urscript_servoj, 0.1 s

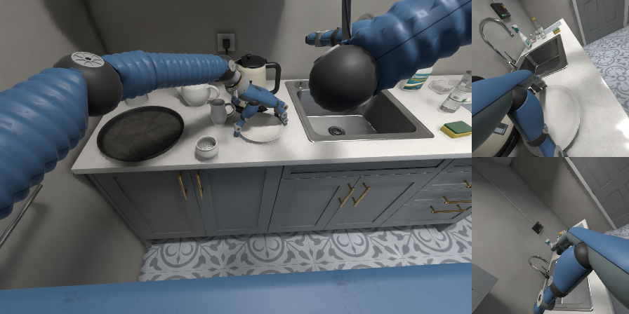R joints 141 27 45 141 55 109 42, 626 -310 424, 97 -3 -24, -3 -100 0, 154, tips 26 -17 196, 37 167 199, 7 168 200, -22 168 194. L joints 89 -2 66 43 -46 -41 -45, 809 -150 12, 1 -2 -100, -31 95 -2, 154, tips 27 33 186, 37 -186 187, 7 -185 188, -22 -179 188. Torso joints 349. Camera 101 -7 602, 68 -4 -73, -5 -100 0
servoj([2.4535, 0.4774, 0.7801, 2.4613, 0.9677, 1.8943, 0.7361]) # right
rq_move(0) # right
set_thumb([0.026, -0.017, 0.196]) # right
set_index([0.037, 0.167, 0.199]) # right
set_middle([0.007, 0.168, 0.200]) # right
set_ring([-0.022, 0.168, 0.194]) # right
servoj([1.5468, -0.0282, 1.1449, 0.7581, -0.7981, -0.7200, -0.7878]) # left
rq_move(0) # left
set_thumb([0.027, 0.033, 0.186]) # left
set_index([0.037, -0.186, 0.187]) # left
set_middle([0.007, -0.185, 0.188]) # left
set_ring([-0.022, -0.179, 0.188]) # left
set_torso([0.349])

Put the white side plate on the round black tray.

servoj([2.4556, 0.4781, 0.7813, 2.4620, 0.9693, 1.8944, 0.7347]) # right
servoj([1.5608, -0.0016, 1.1495, 0.8229, -0.8231, -0.6955, -0.7504]) # left
set_thumb([0.026, 0.024, 0.190]) # left
set_index([0.037, -0.173, 0.192]) # left
set_middle([0.007, -0.180, 0.189]) # left
set_ring([-0.022, -0.179, 0.187]) # left
